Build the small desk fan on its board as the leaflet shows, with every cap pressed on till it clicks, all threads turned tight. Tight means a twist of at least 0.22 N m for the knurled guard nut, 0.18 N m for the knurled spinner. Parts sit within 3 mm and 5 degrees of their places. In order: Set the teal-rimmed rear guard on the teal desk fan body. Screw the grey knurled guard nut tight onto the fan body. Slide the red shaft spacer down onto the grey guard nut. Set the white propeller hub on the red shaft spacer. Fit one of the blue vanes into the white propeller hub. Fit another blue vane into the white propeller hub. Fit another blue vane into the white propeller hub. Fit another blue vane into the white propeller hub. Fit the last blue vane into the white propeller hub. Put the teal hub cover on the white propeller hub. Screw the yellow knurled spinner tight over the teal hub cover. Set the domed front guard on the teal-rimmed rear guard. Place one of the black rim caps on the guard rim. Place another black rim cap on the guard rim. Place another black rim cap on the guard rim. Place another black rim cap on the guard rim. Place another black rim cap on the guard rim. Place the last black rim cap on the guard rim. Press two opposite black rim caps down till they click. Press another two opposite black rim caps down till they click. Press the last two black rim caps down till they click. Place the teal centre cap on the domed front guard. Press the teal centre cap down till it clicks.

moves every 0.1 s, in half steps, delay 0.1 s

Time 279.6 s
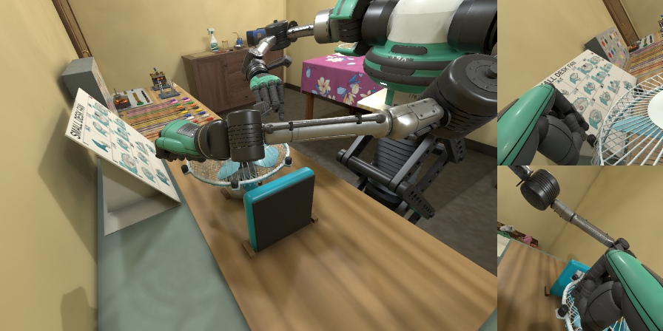C535 R514557388518582446513444418000t521543580i518544623m506543574r490540566l478539560e526523511 L455560353456582536572556460000t521456581i517453624m506456575r490460566l478461560e575533333

Rt495456541i502550501m499537546l501500500
Rt495446525i504538498m501557535
Rt497462506i504523496m501542515 Li500498501
Rt499482497i505512497m501527502
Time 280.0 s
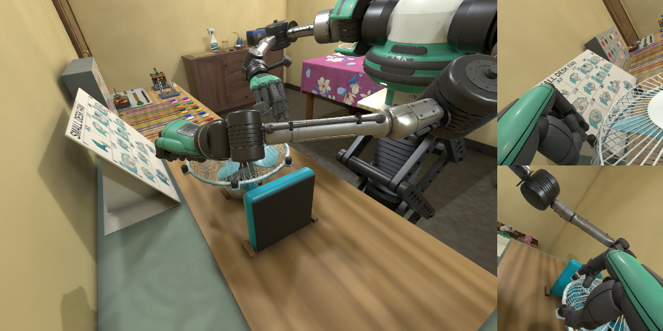C535 R514557387519582446513444418065t516506626i519594627m505578623r490540566l478539560e526523511 L455560353456582536572556460000t521456581i518454624m506456575r490460566l478461560e575533333

Rm501512499
hold
Rt500504501i501499501m500499500
R497506516504500502500t500512502i500493501m500492500 L512484494498498499500
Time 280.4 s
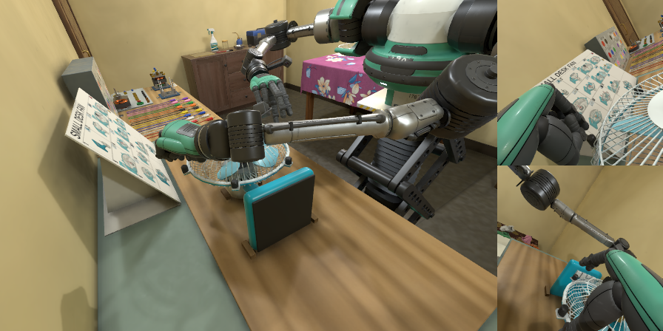C535 R514557387519582446513444418096t515488623i523605625m506605625r491540566l479539560e526523511 L455560353456582536572556460000t521456581i518452625m506456575r490460566l478461560e575533333

R488514539510500503500t500516501i500488501m500488500 L527462491495496496500e532482442
R482524565515502505500i500488500m500488500 L556452480491494491500
R476532586519502507500t500503500i500496500m500495500 L586456473490492489500
R471538602522500509500t500501500i500496500m500495500 L608468465490492489500
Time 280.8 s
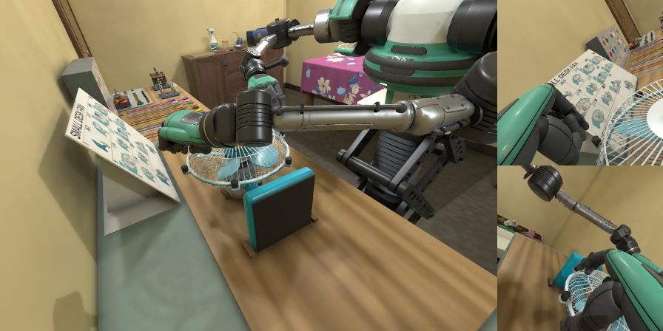C535 R512559393517585450513447416079t515502625i524595626m506596625r491540566l479539560e529522515 L459555352457584533574554460000t521456581i518452625m506456575r490460566l478461560e582530323

R469538607525500508500i500498500 L616478462490492489500
R468540609527500509500 L618486462491492487500e605458429
R466542608527500509500 L619490460491492487500e606460442
R466542608527500509500 L617490459491492487500e607466454
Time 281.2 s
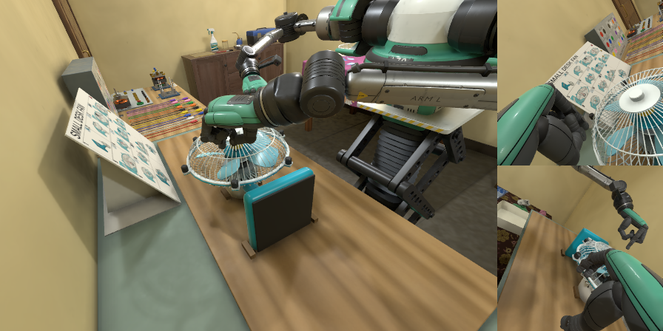C535 R505568417511593466515464408070t515504624i524589626m506590625r491540566l479539560e538518523 L484549343462590523581544461000t521456581i518452625m506456575r490460566l478461560e603522304

R469544607527502509500 L617492459491492487500e603474465
R469544607527502509500 L617492461491494487500e605478475
R469546605527500509500 L617494461491494487500
R473546589523500507500 L601502466493494488500
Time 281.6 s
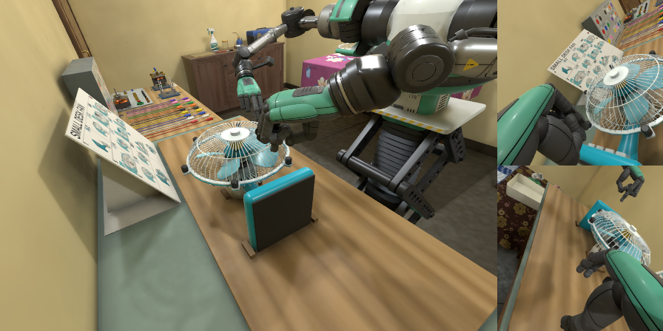C535 R498578439505598483516483403070t515504624i524589626m506589625r491540566l479539560e545514528 L508548335469594515587535464000t521456581i518452625m506456575r490460566l478461560e625516296

R480544564519500507500 L577512473493494488500
R487530536513500504500 L544512481495496491500
R496514513 L518506491
hold
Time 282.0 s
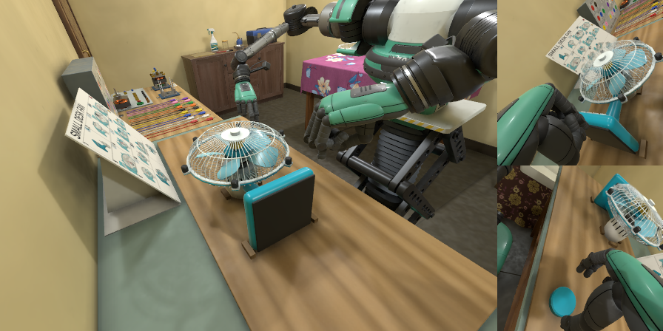C535 R494586454501600497516496401070t515504624i524589626m506589625r491540566l479539560e547513529 L525550329475596509590527467000t521456581i518452625m506456575r490460566l478461560e640515295

hold
hold
hold
hold
L498498499
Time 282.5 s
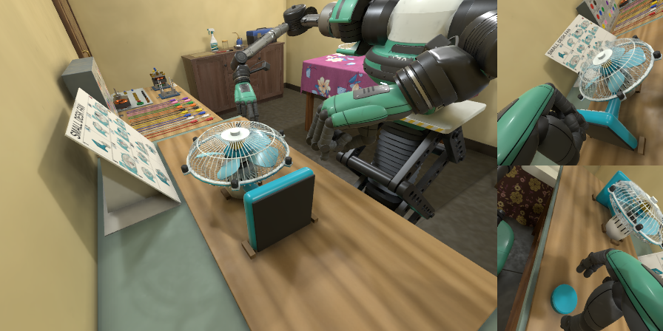C535 R494587454501600497516497401070t515504624i524589626m506589625r491540566l479539560e547513529 L526550329475596509591526467000t521456581i518452625m506456575r490460566l478461560e640515295

R500500500
hold
hold
R498530499t500503500i500498500m500497500
R497558496t500505500i500496500m500495500
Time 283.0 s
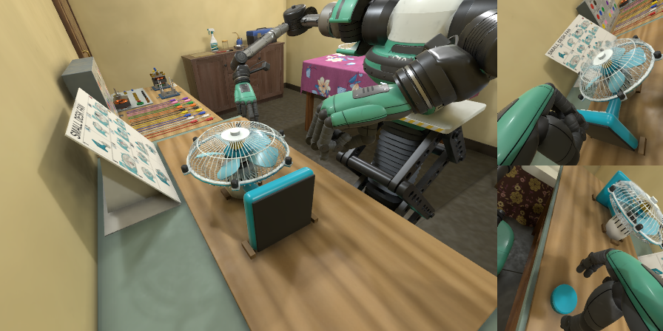C535 R494587454501600497517497401070t515504624i524589626m506589625r491540566l479539560e547513529 L525550329475596509591526467000t521456581i518452625m506456575r490460566l478461560e640515295

R499558497i500496500m500495500
R498536499t500504500i500496500m500495500
R499516502t500504500i500496500m500495500
Rt500504500i500496500m500495500
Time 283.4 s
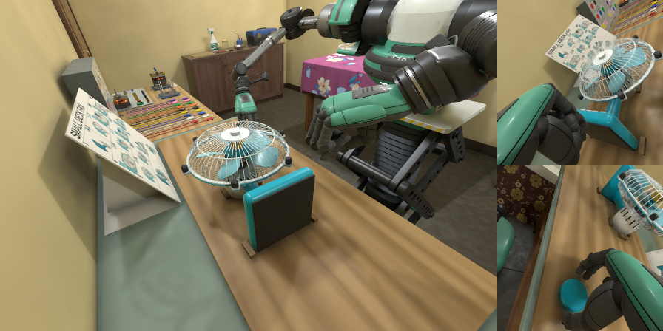C535 R493597454501600497516497401060t515509624i524585626m506584625r491540566l479539560e544516527 L525550329476597509591526467000t521456581i518452625m506456575r490460566l478461560e640515295

Rt500504500i500495500m500495500
Rt500504500i500495500m500495500
Rt500504500i500495500m500495500
Rt500499500i500495500m500499500
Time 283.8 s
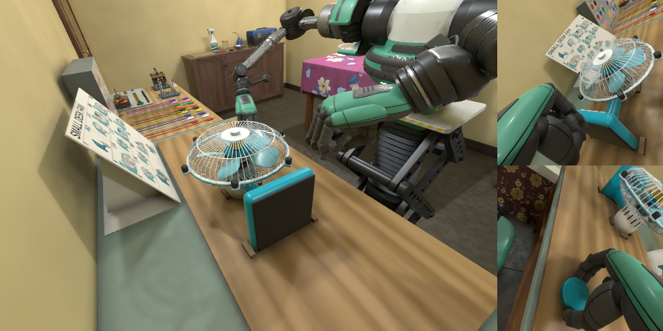C535 R493597454501600497516497401051t515513624i523580626m506578625r491540566l479539560e544516527 L525550329475596509590526467000t521456581i518452625m506456575r490460566l478461560e640515295

Ri500495500m500501500
Rt500501500i500499500m500499500
Rt500509499i500498499m500496499r500501499l500501499
Rt501517498i500495499m500492498r500500497l501500497
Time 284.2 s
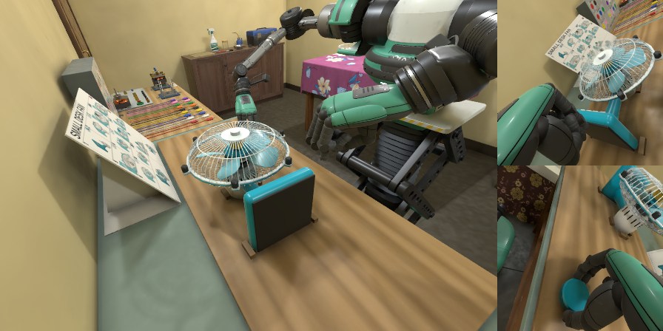C535 R493597454501600497516497401049t515512625i524575626m506577625r491540566l479539560e544516527 L525550329475596509590526467000t521456581i518452625m506456575r490460566l478461560e640515295

Rt501519497i499492498m500491497l501500497
Rm500491498r500500497l501501497
Ri499490499m500490498r500500497l501500497
R501496498t501517497l500500498
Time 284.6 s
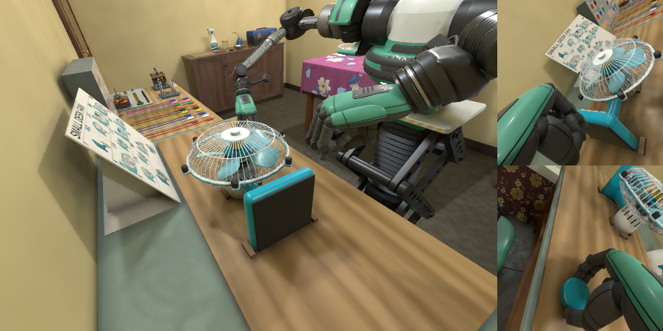C535 R493597454501600497516497401045t516516624i524575625m506576625r491540564l479539557e544516527 L525550329475596509591526467000t521456581i518452625m506456575r490460566l478461560e640515295

R501474498500502500500r499500497l500500498
R501442498499504502500
R498408490501510503500r500500497l500501498e525488517
R498386477502516501500
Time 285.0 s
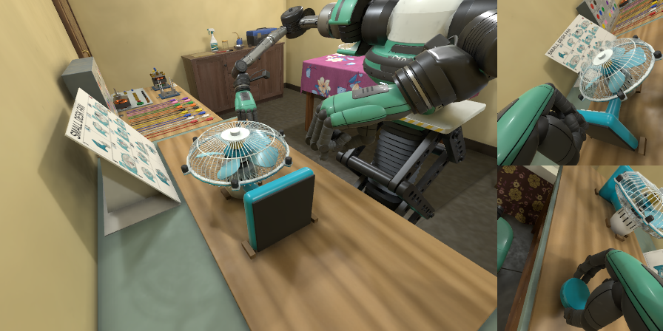C535 R493592454500600497515497401044t516516624i524574626m507575625r490540560l479539554e545514528 L525550329476597509591526467000t521456581i518452625m506456575r490460566l478461560e640515295

R496380454500520500500
R494388433498522499500r500501499l500501499
R492408410501520498500
R489426393501520498500
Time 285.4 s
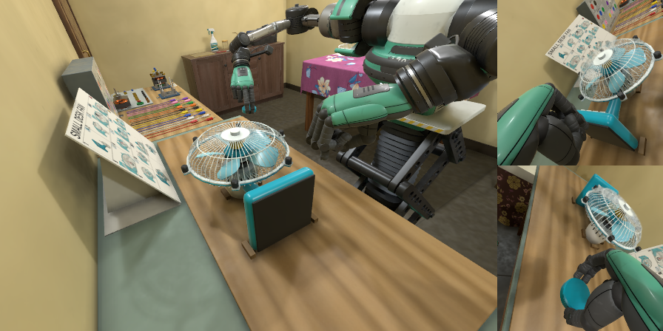C535 R493569445499600497502497400044t516516624i524574626m507575625r491540558l479540552e547513529 L525550329475596509590526467000t521456581i518452625m506456575r490460566l478461560e640515295

R487446379500520500500r499501499l500501499
R488462372497520501500e419516432
R490470369497518501500e420512422
R488472368499518502500r500502499e423506412
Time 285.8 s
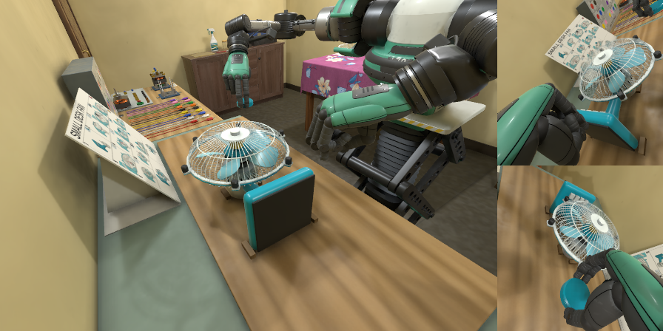C535 R490557421500600498489498401044t516516624i524574626m507575625r490541557l478542551e532517519 L525550329476597509591526467000t521456581i518452625m506456575r490460566l478461560e640515295

R488476368500518500500
R488476368500518500500
R488478368497518501500
R488482372499518502500
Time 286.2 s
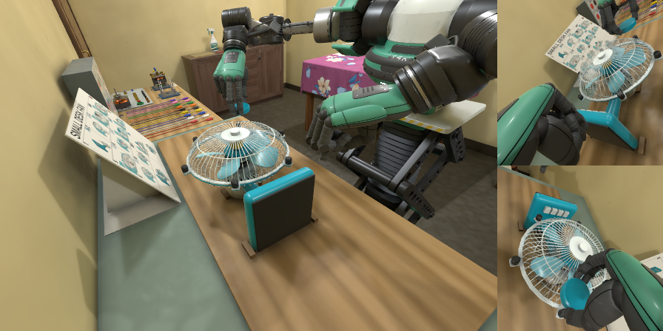C535 R488551394500600498477498403044t516516624i524574626m507575625r490543556l478542551e517518498 L525550329476597509591526467000t521456581i518452625m506456575r490460566l478461560e640515295

R489492393499516502500
R494504420499512502500e483492425
R497508456499508502500
R498506486
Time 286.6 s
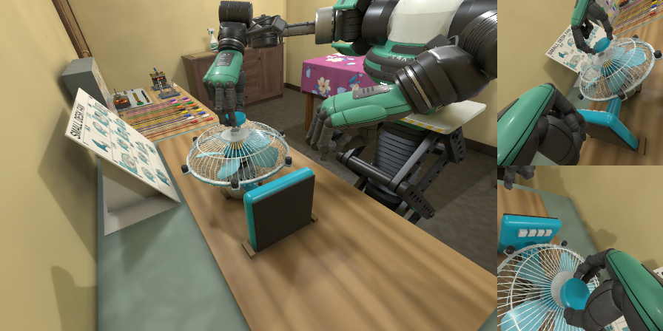C535 R486549372499600498466498406044t516516624i524574626m507575625r490543556l478542551e510517477 L525550329475597509591526467000t521456581i518452625m506456575r490460566l478461560e640515295

hold
hold
hold
hold
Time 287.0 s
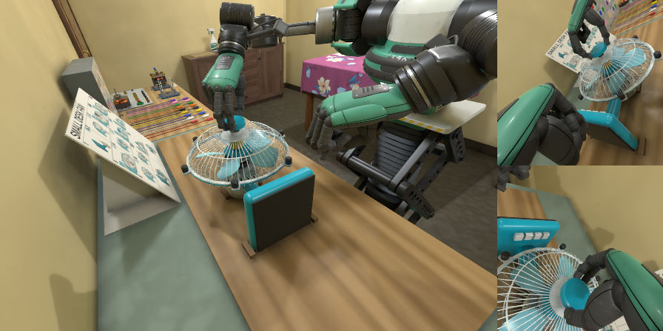C535 R486549370498600498465497406044t516516624i524574626m507575625r490543556l478542551e510517475 L525550329475596509590526466000t521456581i518452625m506456575r490460566l478461560e640515295

R500502500497500501500
R500506500493500501500
R500510500489500504500
R502512501489500504500
R502512501
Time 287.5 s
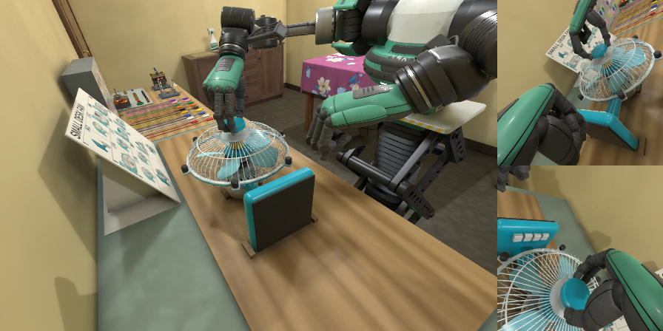C535 R485551370497600494465493407044t516516624i524574626m507575625r490543556l478542551e510518477 L525550329475596509590526467000t521456581i518452625m506456575r490460566l478461560e640515295

R500510500
R500512500
R500512500
R500510500t502517497
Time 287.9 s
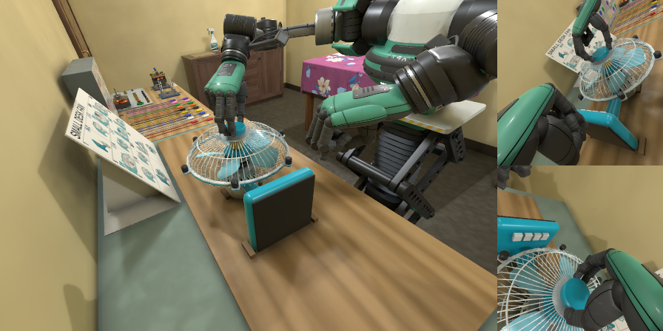C535 R486553370496600491465490407044t516516624i524574626m507575625r490543556l478542551e511520479 L525550329475596509591526467000t521456581i518452625m506456575r490460566l478461560e640515295

R500500500
hold
hold
hold
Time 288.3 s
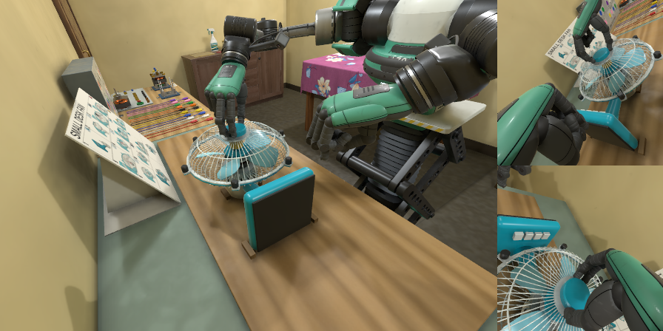C535 R486554370496600491465490407044t516516624i524574626m507575625r490543556l478542551e511520479 L525550329475596509590526467000t521456581i518452625m506456575r490460566l478461560e640515295

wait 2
R500498500t501514498i499493498m499492498
Rt500505500i500497500m500497500
Rt500499500i500501500m500501500
Rt500499500i500501500
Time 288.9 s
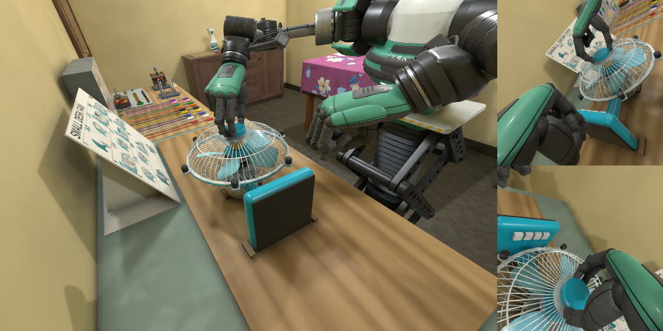C535 R486554370496600491465490407045t517515624i524575625m506575626r490543556l478542551e511520479 L525550329475596509591526467000t521456581i518452625m506456575r490460566l478461560e640515295

Rt500499500i500502500m500502500
Rt500499500i500502500m500502500
Rt500496500i500506500m500506500r500500501l500500501
R499490502t499494500i500508500m500507500r500498504l500498504 L492498507502500501500
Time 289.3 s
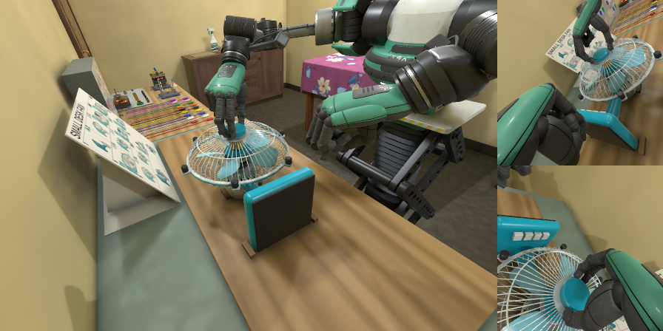C535 R486553370496600491465490407050t516513624i524577626m506578626r490543556l478542551e511520479 L525550329475596509590526467000t521456581i518452625m506456575r490460566l478461560e640515295

R498470508497498501500t499496500r500499503l500499503 L474496527504500506500
R493458528t499499500r500498506l501498505 L452494550506500510500
R482468569495494502500l500500503 L430492573509502513500
R471482606492490503500r500500504l500500503 L413490589512502517500
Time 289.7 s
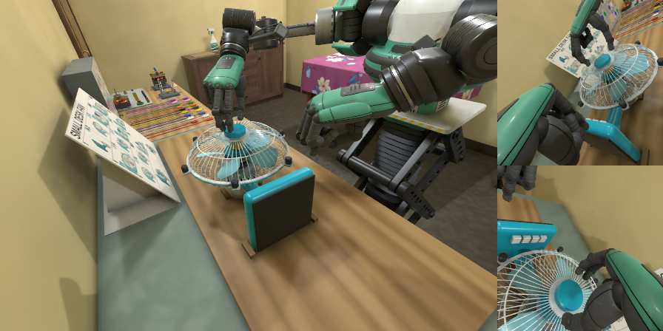C535 R485549372496599490466489407061t516508624i524585626m506584626r490541560l478540555e511519481 L520549334472595512589530467000t521456581i518452625m506456575r490460566l478461560e635516295

R466494626490488502500r500500502l500500502 L407490597513500519500e406506515
R468498627490488502500r500500502 L407492597512500521500
R469504625493488501500r500500502e556494596 L408494594512500521500
R469506625493490501500l501500501 L416502586513502519500
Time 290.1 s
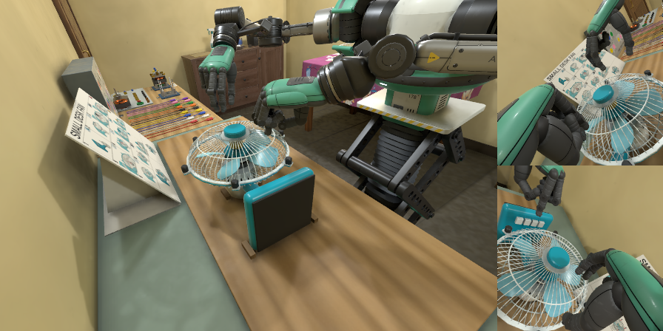C535 R479546395495598483473482405061t515509624i524585626m506585626r490540565l478540558e519520501 L501547353461590520585544469000t521456581i518452625m506456575r490460566l478461560e616517298

R469508625491490500500r500500501 L433508570512502517500
R472514613491490500500 L455516547509500513500
R477518589493490501500l500499501 L478510523
R486520557495492502500 L494504504
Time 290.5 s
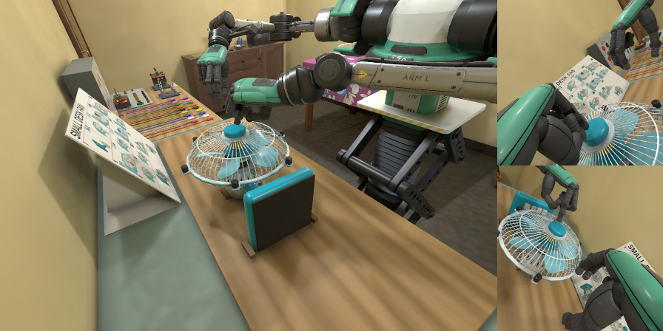C535 R473548419495597476480476405061t515509624i524585626m506585626r490541566l479540559e531518517 L487548368452583528579555472000t521456581i518452625m506456575r490460566l478461560e602524305

R492510525
hold
R500500500
hold
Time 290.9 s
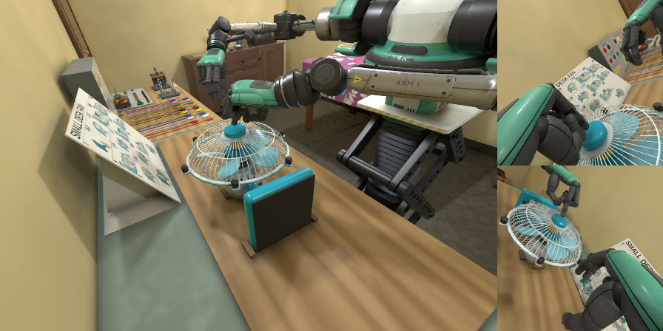C535 R471550427495596474483473405061t515509624i524585626m506585626r490540566l478539560e534517520 L486549369451582528578556473000t521456581i518452625m506456575r490460566l478461560e601525306

L500500500
L502506501
L502512501
L500514500
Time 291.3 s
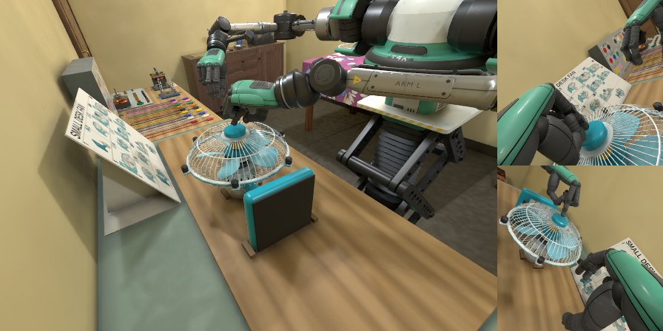C535 R471551427495596474483473405061t515509624i524585626m506585626r490540566l478539560e534517520 L486549369451582528578556473000t521456581i518452625m506456575r490460566l478461560e601526306

L500514500
L500516500499500502500
L503518499
L501522498i499501500
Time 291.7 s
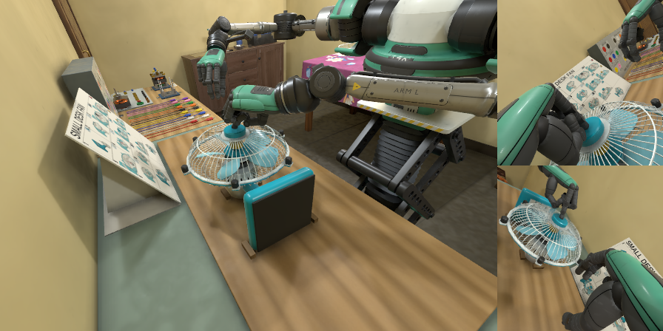C535 R471550427495596474483473405061t515509624i524585626m506585626r490540566l478539560e534517520 L486551369450582528578557473000t521456581i518452625m506456575r490460566l478461560e602527306

L499528497
L497532496i500503499
L497536496i500503499
hold
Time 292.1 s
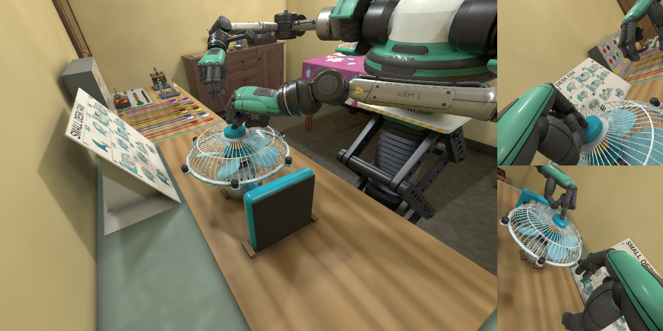C535 R471550427495596474483473405061t515509624i524585626m506585626r490540566l478539560e534517520 L487552369448581528577558473000t521456581i516448626m506456575r490460566l478461560e602529306

hold
hold
L492522498
L492510498i501506498
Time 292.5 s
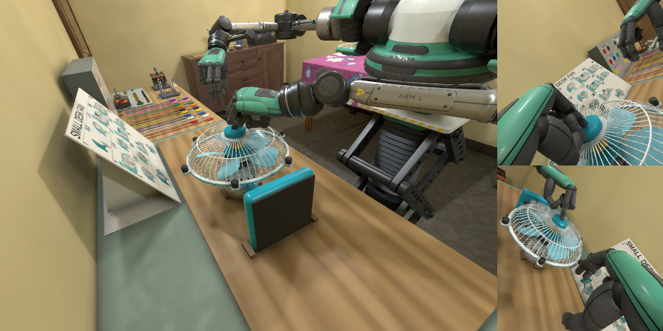C535 R471550427495596474483473405061t515509624i524585626m506585626r490540566l478539560e534517520 L487552369448581528576559473000t521456581i516447626m506456575r490460566l478461560e603529306

L491500500i501507498
L493490501i501507498
L497482501i501507498
L504478497
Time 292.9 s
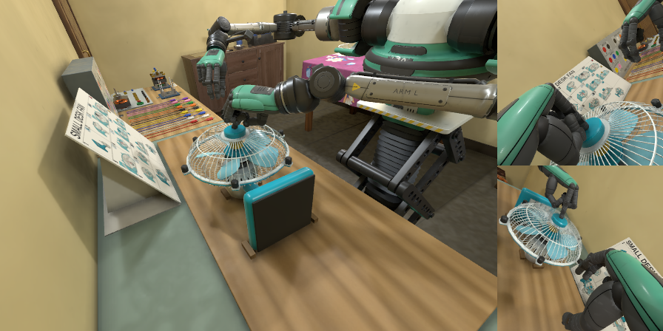C535 R470551427495596474483473405061t515509624i524585626m506585626r490540566l478539560e534517520 L486551369450582528578557473000t521456581i517454624m506456575r490460566l478461560e602528306

L522476477499500497500i500499500e521470484
L542476454495500496500i500499500e544460472
L564480427494500495500i500499501e573458464
L578490411494500495500i500498501e593464463
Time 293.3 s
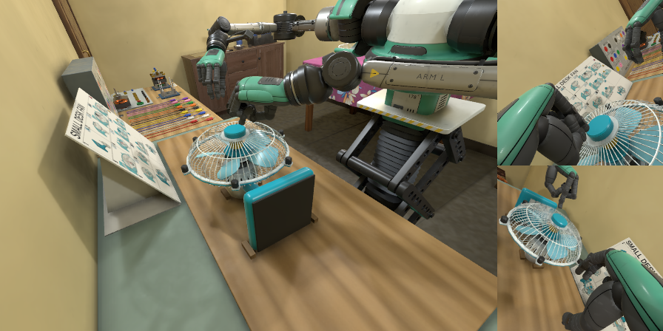C535 R470551427495596474483473405061t515509624i524585626m506585626r490540566l478539560e534517520 L490547364451583526579555472000t521456580i518455623m506456575r490460566l478461560e606522303

L587496402495500493500
L587500402495502493500i499497501
L586500404493502492500
L586504404493502492500
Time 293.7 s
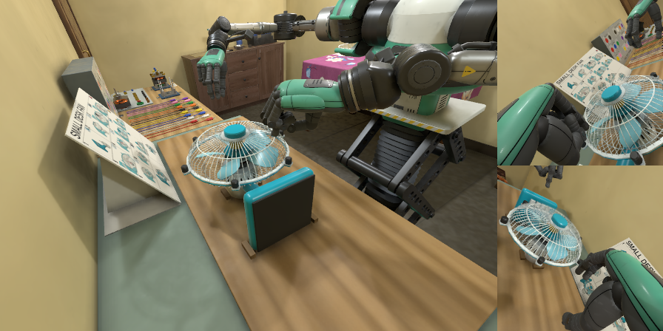C535 R471550427495596474483473405061t515509624i524585626m506585626r490540566l478539560e534517520 L509545343455586522581550469000t521456581i517452624m506456575r490460566l478461560e626517296

L586506404493502492500
L585510406493502492500
L570516423495500493500
L548520446495500496500
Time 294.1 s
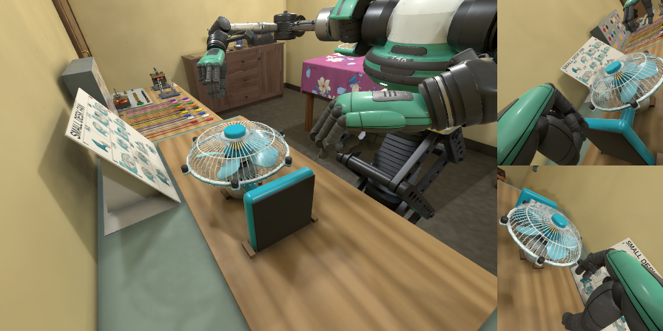C535 R471550427495596474483473405061t515509624i524585626m506585626r490540566l478539560e534517520 L526547323459589518583545467000t521456581i517452625m506456575r490460566l478461560e646518296

L525516472
hold
L501500498
hold
R503502499
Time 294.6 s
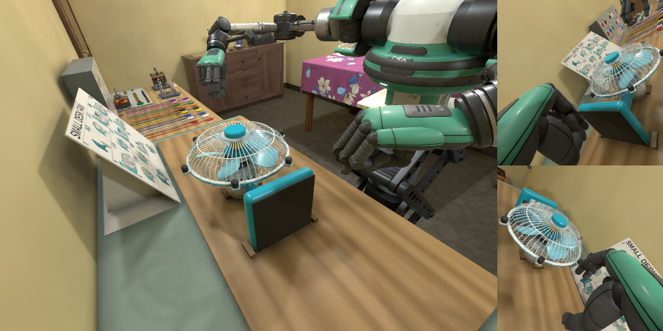C535 R471551427495596474483473405061t515509624i524585626m506585626r490540566l478539560e534517520 L531550318460590516584543466000t521456581i517452625m506456575r490460566l478461560e653518297

R509520491496496500500
R517540484488492501500
R526562475481486502500
R531572468479484503500
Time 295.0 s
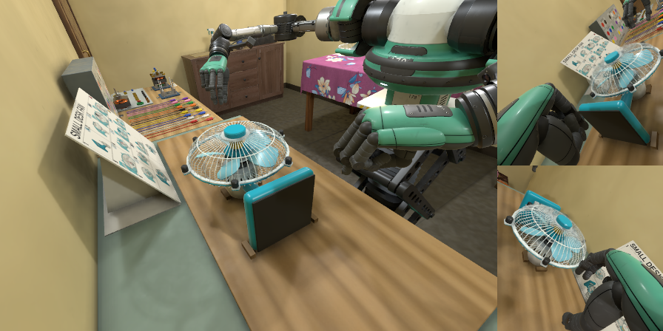C535 R473556424495595469487468406061t515509624i524585626m506585626r490540566l478539560e534518520 L531550318460590516584543466000t521456581i517452625m506456575r490460566l478461560e653518297

R526568464482488500500 L500500500
R519552465488492501500
R510532469
R508518475497498501500
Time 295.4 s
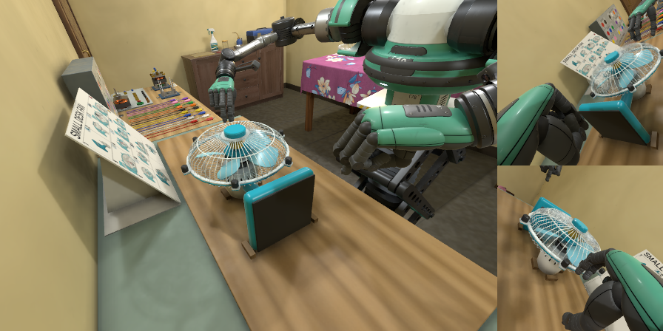C535 R478568417497591458495458409061t515509624i524585626m506585626r490540566l478539560e534522519 L531550318460590516584543466000t521456581i517452625m506456575r490460566l478461560e653518297

R502508486
R503502495
hold
hold
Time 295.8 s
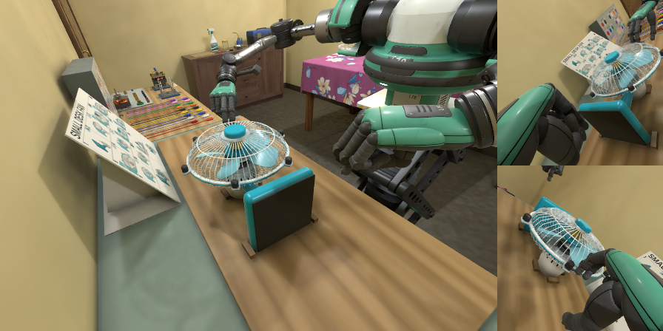C535 R478570414498591458495458410061t515509624i524585626m506585626r490540566l478539560e532523518 L531550318460590516584543466000t521456581i517452625m506456575r490460566l478461560e653518297

R500500500
R502500496
R505502494
R509502495
R512500499
